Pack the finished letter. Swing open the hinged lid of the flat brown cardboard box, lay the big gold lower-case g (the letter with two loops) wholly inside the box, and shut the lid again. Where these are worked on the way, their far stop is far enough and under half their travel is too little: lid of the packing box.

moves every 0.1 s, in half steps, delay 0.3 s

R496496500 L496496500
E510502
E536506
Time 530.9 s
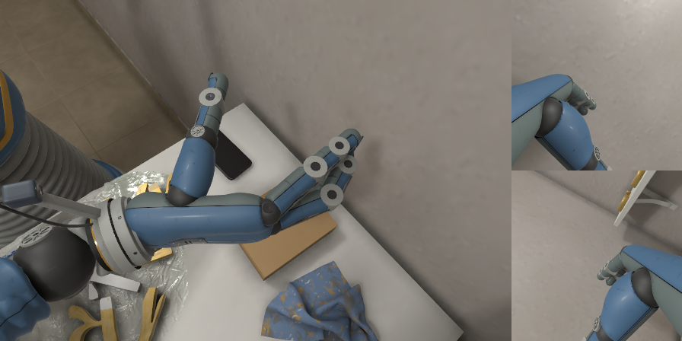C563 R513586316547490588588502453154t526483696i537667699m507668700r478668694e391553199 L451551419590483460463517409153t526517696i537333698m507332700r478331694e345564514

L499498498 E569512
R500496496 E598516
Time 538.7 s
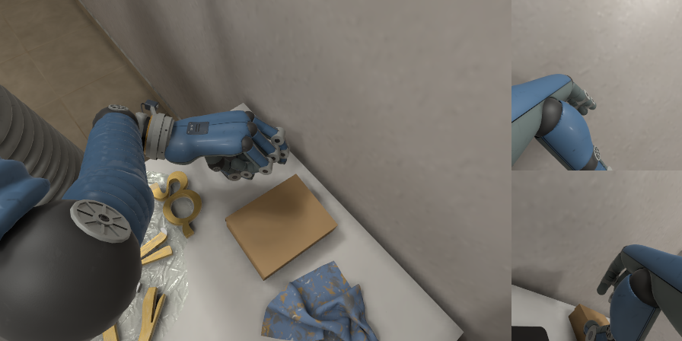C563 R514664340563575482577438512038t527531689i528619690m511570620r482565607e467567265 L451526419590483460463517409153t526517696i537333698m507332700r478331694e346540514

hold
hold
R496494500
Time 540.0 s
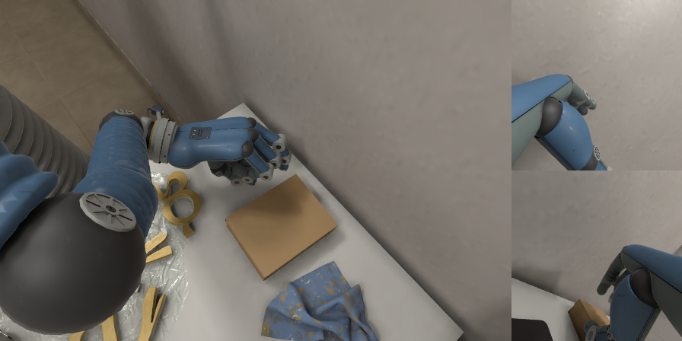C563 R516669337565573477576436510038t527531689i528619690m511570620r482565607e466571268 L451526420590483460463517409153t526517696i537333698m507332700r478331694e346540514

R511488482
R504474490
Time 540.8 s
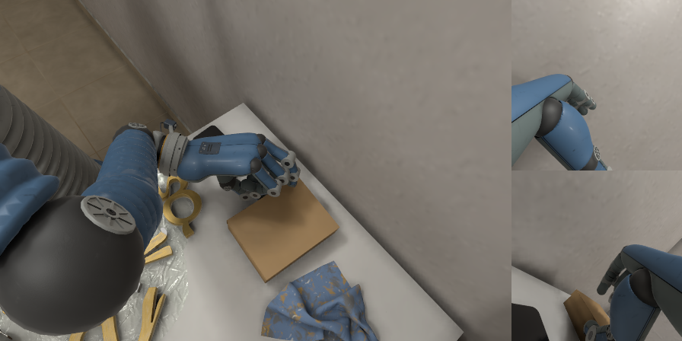C563 R521671330565571472575435509038t527531689i528619690m511570620r482565607e466570267 L451526420590483460463517409153t526517696i537333698m507332700r478331694e346540514

hold
hold
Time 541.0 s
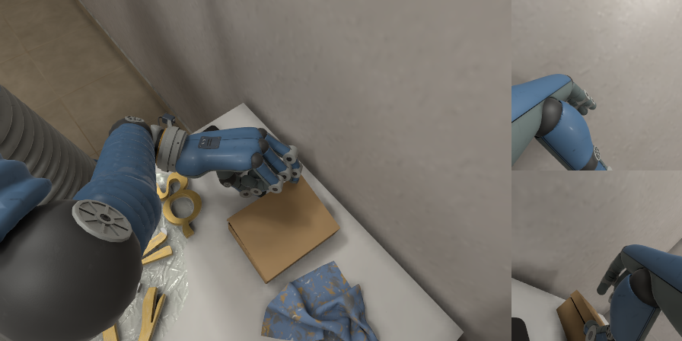C563 R521664329565571472575435509038t527531689i528619690m511570620r482565607e467566264 L451526420590483460463517409153t526517696i537333698m507332700r478331694e346540514

hold
hold
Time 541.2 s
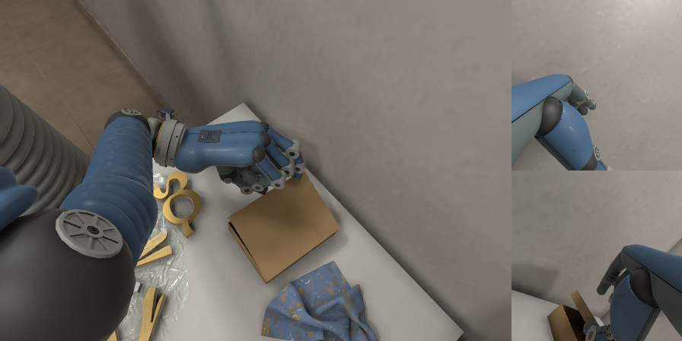C563 R521659329565571472576435509038t527531689i528619690m511570620r482565607e467563261 L451526419590483460462517409153t526517696i537333698m507332700r478331694e346540514

hold
R492502508500502496500
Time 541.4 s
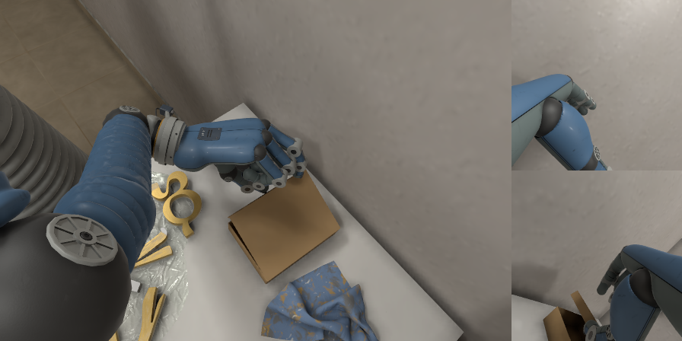C563 R522657328564571472576435509038t527531689i528619690m511570620r482565607e467562260 L451526419590483460463517409153t526517696i537333698m507332700r478331694e346540514

R486512514500504494500
R486530514500506492500
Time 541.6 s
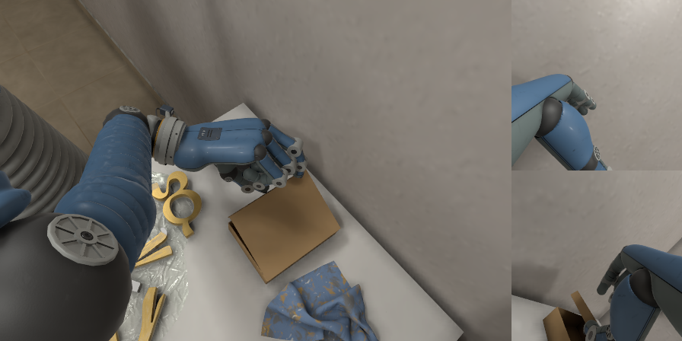C563 R522657328565571472575435509038t527531689i528619690m511570620r482565607e467562260 L451526420590483460463517409153t526517696i537333698m507332700r478331694e346540514

R492544502498506490500
R511540478
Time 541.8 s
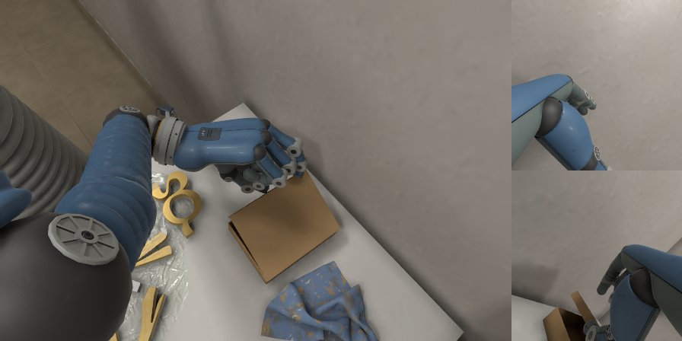C563 R522657328565571472575435509038t527531689i528619690m511570620r482565607e467562260 L451526420590483460463517409153t526517696i537333698m507332700r478331694e346540514

R526524457
R528488453e495476468
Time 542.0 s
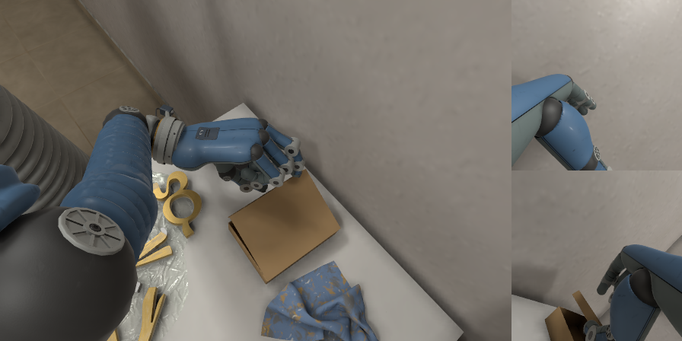C563 R521658329566570472574434508038t527531689i528619690m511570620r482565607e467565263 L451526419590483460463517409153t526517696i537333698m507332700r478331694e346540514

R523454461e496460456
R521420465502502498500
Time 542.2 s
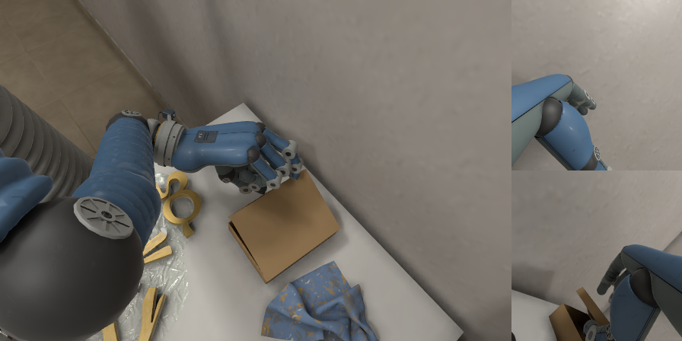C563 R521662329567568470572431507038t527531689i528619690m511570620r482565607e467568266 L451526420590483460463517409153t526517696i537333698m507332700r478331694e346540514

R523398461500504496500
R530392451500504492500
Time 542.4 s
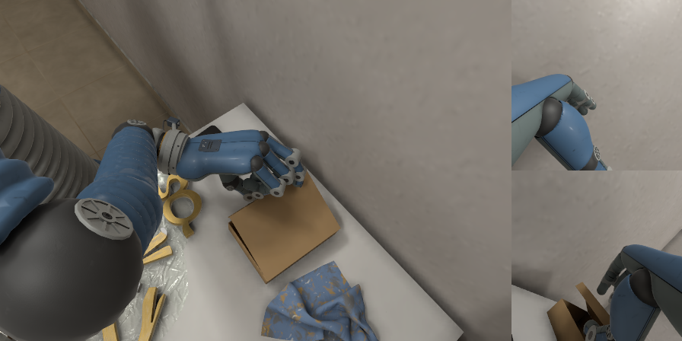C563 R524664325568567470572431507038t527531689i528619690m511570620r482565607e466568264 L451526420590483460463517409153t526517696i537333698m507332700r478331694e346540514

R536396439498506490500
R545406426498506490500
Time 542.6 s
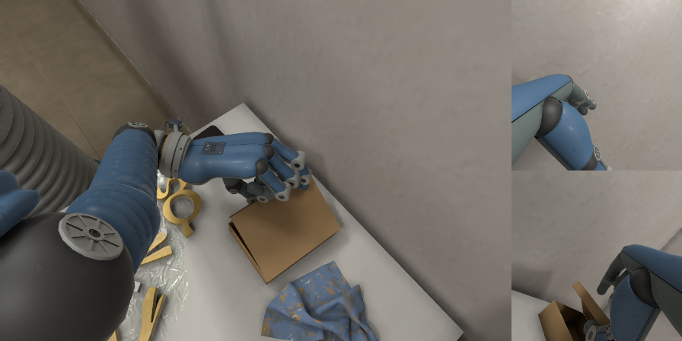C563 R525659323568567470572431507038t527531689i528619690m511570620r482565607e466564260 L451526419590483460463517409153t526517696i537333698m507332700r478331694e346540514

R551418416498506490500
R555434410
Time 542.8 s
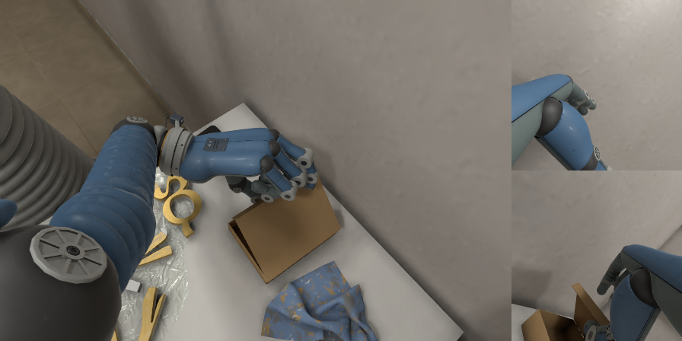C563 R527651320568566469571430506038t527531689i528619690m511570620r482565607e466558256 L451526420590483460463517409153t526517696i537333698m507332700r478331694e346540514

R557452410500502494500e470450441
R555470414
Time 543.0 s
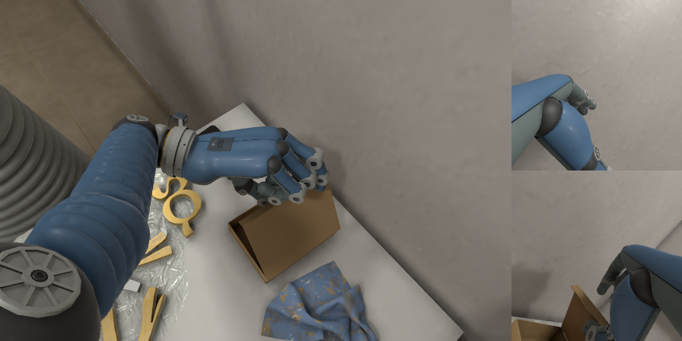C563 R531644315569565468570428505038t527531689i528619690m511570620r482565607e465553251 L451526420590483460463517409153t526517696i537333698m507332700r478331694e346540514

R551484424
R534492447
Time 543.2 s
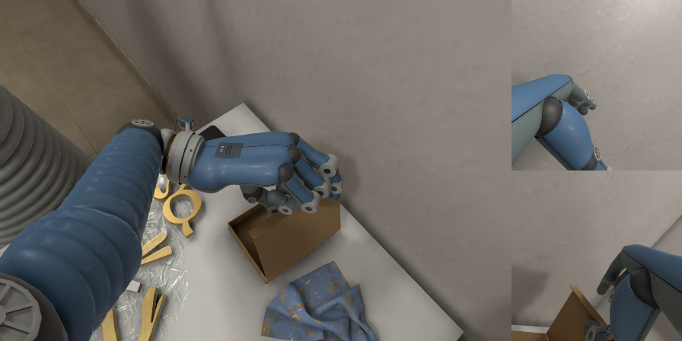C563 R535639308570564467568427505038t527531689i528619690m511570620r482565607e463548246 L451526419590483460462517409153t526517696i537333698m507332700r478331694e346540514

R519494471
R504496488
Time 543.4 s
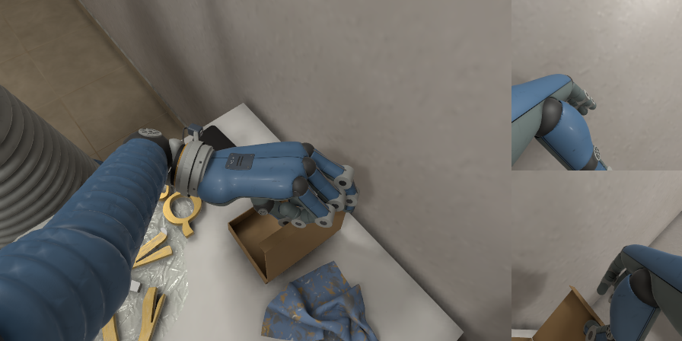C563 R538636303570563467568427504038t527531689i528619690m511570620r482565607e461544242 L451526419590483460463517409153t526517696i537333698m507332700r478331694e346540514

hold
hold
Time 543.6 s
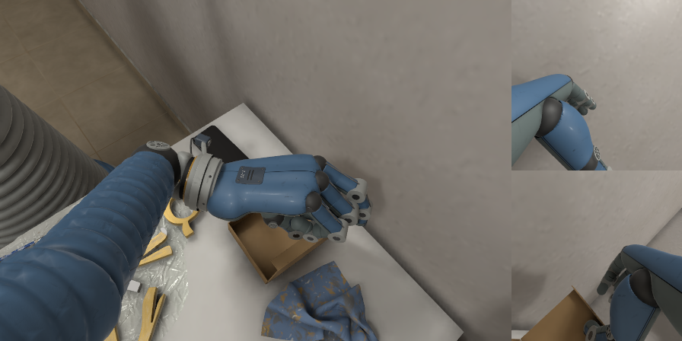C563 R543635296570563467568426504038t527531689i528619690m511570620r482565607e459541239 L451526419590483460463517409153t526517696i537333698m507332700r478331694e345540514

hold
Ri500500501
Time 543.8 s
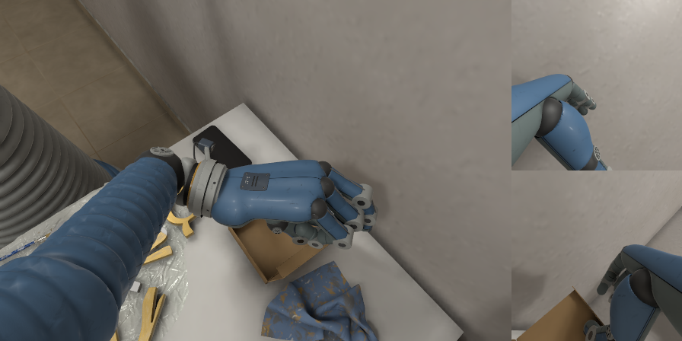C563 R544635295571563467567426504038t527531689i528619690m511570620r482565607e459541238 L451526419590483460463517409153t526517696i537333698m507332700r478331694e345540514

Rt501495503i499506505
Rt503480508i498522509
Rt498467509i498536508
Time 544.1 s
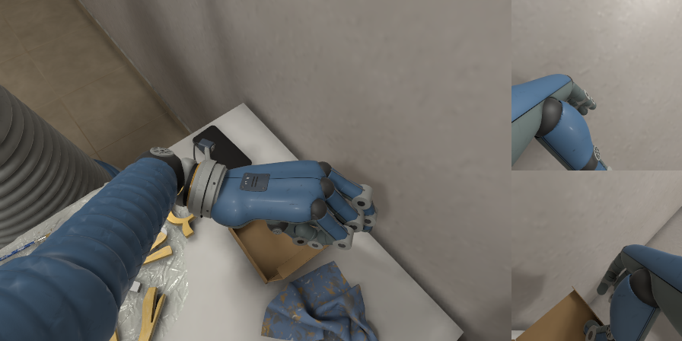C563 R544635294571562467567426504038t527531689i528619690m511570620r482565607e458541238 L451526420590483460463517409153t526517696i537333698m507332700r478331694e345540514

Rt496469505i500532503
Rt498476500i501523498
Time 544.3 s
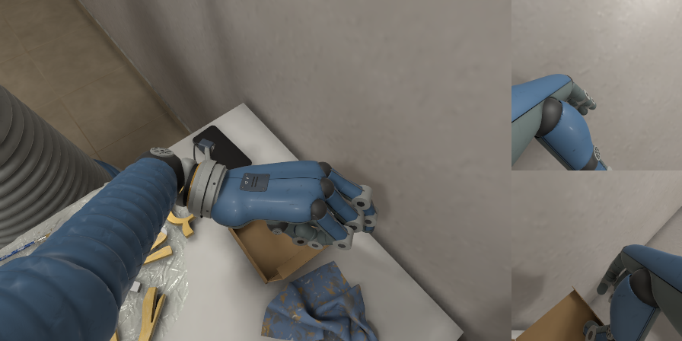C563 R544635294571562467567426504043t528527691i527624694m511570620r482565607e459541238 L451526419590483460463517409153t526517696i537333698m507332700r478331694e345540514

Rt503483498i501511498
Rt501490498
